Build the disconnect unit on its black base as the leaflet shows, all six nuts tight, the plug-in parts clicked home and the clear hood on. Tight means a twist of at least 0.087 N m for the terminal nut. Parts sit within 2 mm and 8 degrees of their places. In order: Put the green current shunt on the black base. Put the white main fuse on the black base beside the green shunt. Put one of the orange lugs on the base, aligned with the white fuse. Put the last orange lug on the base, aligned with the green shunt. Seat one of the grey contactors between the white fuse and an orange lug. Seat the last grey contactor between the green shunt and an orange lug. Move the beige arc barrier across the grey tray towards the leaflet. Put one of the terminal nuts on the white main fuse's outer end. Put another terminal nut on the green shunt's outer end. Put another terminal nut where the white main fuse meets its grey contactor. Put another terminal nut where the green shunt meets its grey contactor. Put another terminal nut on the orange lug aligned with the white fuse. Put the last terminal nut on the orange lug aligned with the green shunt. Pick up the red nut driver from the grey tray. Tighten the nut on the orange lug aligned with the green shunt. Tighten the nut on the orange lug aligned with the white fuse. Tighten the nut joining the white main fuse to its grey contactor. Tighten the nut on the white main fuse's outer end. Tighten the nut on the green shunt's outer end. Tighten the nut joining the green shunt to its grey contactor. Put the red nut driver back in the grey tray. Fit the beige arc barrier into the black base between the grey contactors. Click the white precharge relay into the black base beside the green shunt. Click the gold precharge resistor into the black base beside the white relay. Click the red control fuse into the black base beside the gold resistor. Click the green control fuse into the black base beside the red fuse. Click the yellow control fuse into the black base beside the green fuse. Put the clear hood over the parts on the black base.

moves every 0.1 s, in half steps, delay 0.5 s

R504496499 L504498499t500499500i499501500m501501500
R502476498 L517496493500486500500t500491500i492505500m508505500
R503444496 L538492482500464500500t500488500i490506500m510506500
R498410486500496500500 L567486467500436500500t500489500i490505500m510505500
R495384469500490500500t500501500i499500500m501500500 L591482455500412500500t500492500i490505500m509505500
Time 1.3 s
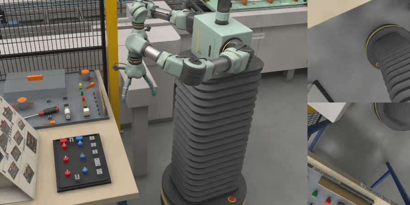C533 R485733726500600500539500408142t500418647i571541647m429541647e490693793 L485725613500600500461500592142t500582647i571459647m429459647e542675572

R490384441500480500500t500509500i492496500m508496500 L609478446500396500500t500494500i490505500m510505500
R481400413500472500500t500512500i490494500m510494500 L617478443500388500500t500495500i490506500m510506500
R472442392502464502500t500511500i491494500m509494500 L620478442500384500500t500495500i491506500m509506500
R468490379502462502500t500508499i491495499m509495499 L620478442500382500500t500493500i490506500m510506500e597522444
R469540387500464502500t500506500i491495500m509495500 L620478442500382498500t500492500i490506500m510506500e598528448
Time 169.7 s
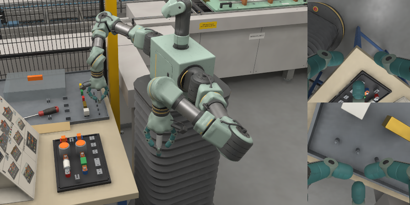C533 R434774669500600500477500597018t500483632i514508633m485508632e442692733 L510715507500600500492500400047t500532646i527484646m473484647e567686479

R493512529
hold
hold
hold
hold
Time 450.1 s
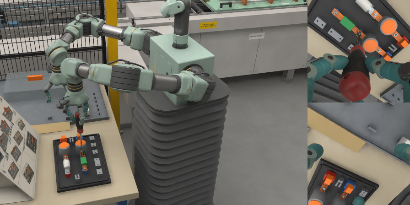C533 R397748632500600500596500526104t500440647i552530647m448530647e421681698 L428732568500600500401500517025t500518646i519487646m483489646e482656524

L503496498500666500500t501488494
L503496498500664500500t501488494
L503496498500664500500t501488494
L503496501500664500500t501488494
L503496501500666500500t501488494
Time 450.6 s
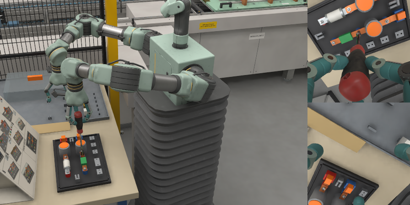C533 R397748632500600500596500526104t500440647i552530647m448530647e421681698 L428732568500600500472500596025t500518646i519487646m483489646e482656524

L503496501500666500500t501488494
L504496499500658500500t501488494i469516478
L503496498500618500500t501488494i469518477m534506480
Lt501488494i470519477
hold
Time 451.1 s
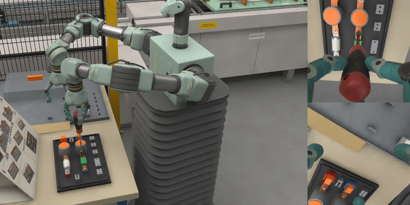C533 R397748632500600500596500526104t500440647i552530647m448530647e421681698 L428732568500600500580500560025t500518646i517485645m482490646e482656524

L503496501t501488494i473521479m537504480
L504496499500498500500
Lt501487494
hold
Lt501486494i474521480
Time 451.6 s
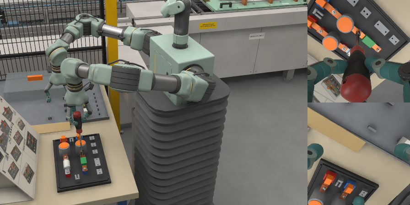C533 R397748632500600500596500526104t500440647i552530647m448530647e421681698 L428732567501600499600499491025t500518646i514483645m479492646e481656524

hold
L504496499501496502500t501486493i474522479m537503480
L503498498501480502500
L502496499501464502500
L502492499500464500500i475521481
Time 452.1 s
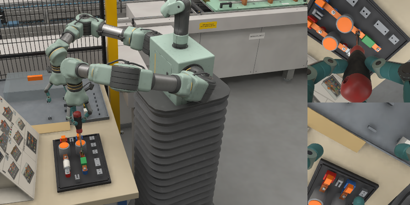C533 R397748632500600500597500526104t500440647i552530647m448530647e421681698 L429732568501600499600499493025t500518646i515484645m479492646e481656524

L503486501500476500500
L504476499
L504468499
L504456499
L506450501t500479488i473517482m527517481
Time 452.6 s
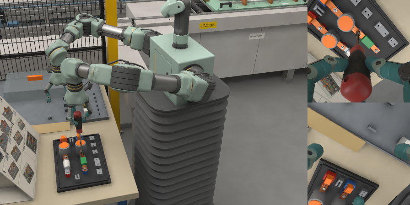C533 R397748632500600500597500526104t500440647i552530647m448530647e421681698 L428732567501600499600499507025t500518646i517487645m481490646e481656524

L506452501
Li469513482m523519483
hold
L501500497
Li470515481m525516482
